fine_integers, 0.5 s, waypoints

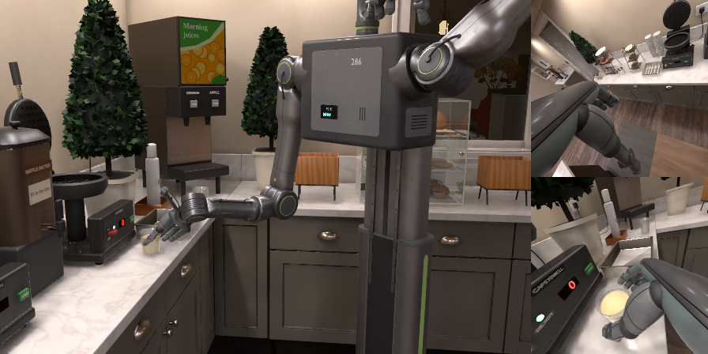R 485 -503 51, 52 -53 -67, -71 -70 0, 87, tips 18 4 148, 25 109 149, 5 108 149, -15 109 145, -33 111 128. L 442 407 661, 0 0 -100, -100 0 0, 114, tips 18 13 147, 25 -124 148, 5 -124 149, -15 -125 145, -33 -123 122. Camera 1162 956 547, -61 -77 -19, -79 62 0
48483,-50305,5123,24121,-10017,10723,8715,1809,350,14821,2487,10851,14914,485,10838,14910,-1476,10932,14470,-3310,11081,12831,44248,40721,66108,22212,-22198,-1,11420,1789,1259,14701,2510,-12408,14843,477,-12449,14910,-1493,-12510,14472,-3344,-12295,12239

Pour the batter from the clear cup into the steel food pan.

48607,-50418,4936,24148,-10012,10706,7803,1809,749,14821,2487,10350,14914,485,10338,14910,-1476,10433,14470,-3310,10681,13031,44257,40714,66104,22220,-22206,-3,11420,1789,1258,14702,2510,-12407,14843,477,-12448,14911,-1493,-12510,14472,-3344,-12294,12240
